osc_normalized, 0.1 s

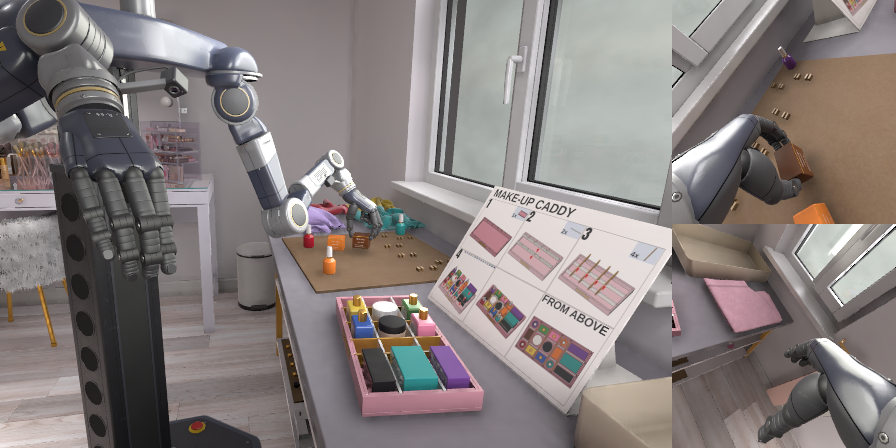R 401 -330 1013, 0 0 -100, 94 -34 0, 96, tips 15 -12 123, 21 106 124, 4 106 125, -13 107 122, -28 104 102. L 271 557 805, 0 0 -100, -98 -20 0, 46, tips 15 -15 125, 24 -76 125, 6 -76 125, -10 -42 56, -22 -42 51. Base. Camera 762 -610 1143, -43 87 -24, 89 45 2

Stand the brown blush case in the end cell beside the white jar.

[0.000, 0.000, 0.000, 0.000, 0.000, 0.000, -1.00, 0.000, 0.000, 0.000, 0.000, 0.000, 0.000, 0.000, 0.000, 0.000, 0.000, 0.000, 0.000, 0.000, 0.000, 0.000, 0.057, -0.103, 0.042, 0.001, 0.002, 0.026, 0.36, 0.000, 0.000, 0.000, 0.000, 0.000, 0.000, 0.000, 0.000, 0.000, 0.000, 0.000, 0.000, 0.000, 0.000, 0.000, 0.000, 0.000, 0.000]
